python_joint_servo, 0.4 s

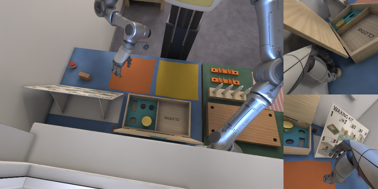R joints 5 40 -51 135 -10 -99 81, 428 -229 144, 0 0 -100, 92 -39 1, 62, tips 12 12 134, 25 90 136, 7 90 135, -11 90 131. L joints 53 37 -65 53 107 -46 -67, 725 240 42, 5 2 -100, -30 95 0, 21, tips 15 -31 135, 25 -68 136, 6 -69 136, -11 -65 131. Torso joints 883. Base. Camera 876 33 926, -39 -14 -91, -34 94 1
right.servo_j([0.089, 0.691, -0.893, 2.348, -0.168, -1.733, 1.412])
right.gripper.move(0.062)
right.move_thumb(0.012, 0.012, 0.134)
right.move_index(0.025, 0.090, 0.136)
right.move_middle(0.007, 0.090, 0.135)
right.move_ring(-0.011, 0.090, 0.131)
left.servo_j([0.931, 0.640, -1.141, 0.931, 1.860, -0.801, -1.173])
left.gripper.move(0.021)
left.move_thumb(0.015, -0.031, 0.135)
left.move_index(0.025, -0.068, 0.136)
left.move_middle(0.006, -0.069, 0.136)
left.move_ring(-0.011, -0.065, 0.131)
torso.move(0.883)
base.move(0.000, 0.000, 0.000)

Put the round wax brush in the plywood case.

right.move_middle(0.007, 0.090, 0.136)
left.servo_j([0.929, 0.655, -1.139, 0.947, 1.861, -0.804, -1.170])
left.gripper.move(0.003)
left.move_thumb(0.018, -0.061, 0.123)
left.move_index(0.023, -0.048, 0.128)
left.move_middle(0.006, -0.058, 0.131)
left.move_ring(-0.011, -0.062, 0.131)
